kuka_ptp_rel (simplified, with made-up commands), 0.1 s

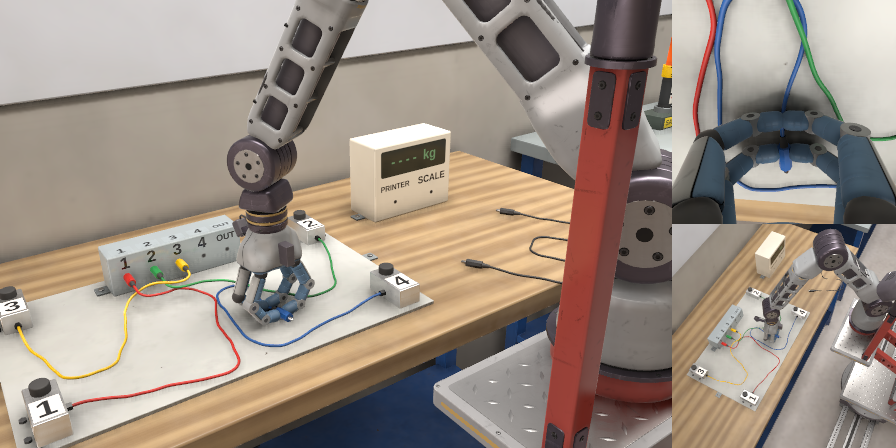R joints -35 34 118 1 28 116, 667 277 883, 0 1 -100, 13 -99 -1, 0, tips 18 -7 130, 18 5 130, -18 11 129, -18 -11 129. Torso joints 434. Camera -97 641 1398, 78 -49 -40, -54 -84 -3

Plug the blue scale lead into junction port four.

PTP_REL {A1 -0.22, A2 -0.45, A3 -0.52, A4 -1.00, A5 1.05, A6 0.09}
